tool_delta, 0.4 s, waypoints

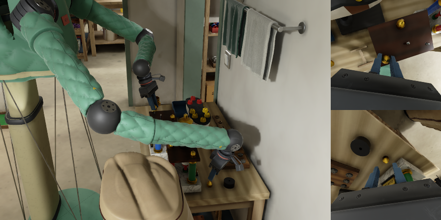R 202 911 1142, -25 95 18, -59 0 -81, 38. L -57 772 1509, 29 95 -12, -38 0 -93, 23. Base. Camera 980, 0 46 89, 100 0 0

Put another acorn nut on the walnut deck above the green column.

R500500500 L497501509500500500477 B500500500
